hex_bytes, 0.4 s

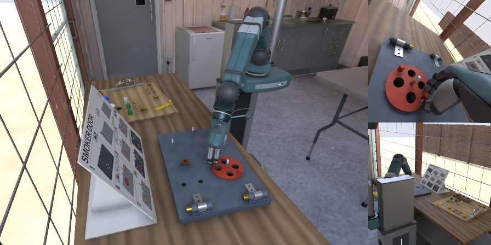R 120 532 607, 0 100 0, -45 0 -89, 22, tips 15 28 124, 24 66 125, 7 65 125. Base. Camera 581, 1 53 85, 100 -1 0

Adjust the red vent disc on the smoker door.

806801826800800800DC08008408038007CC8008007BE806800800800
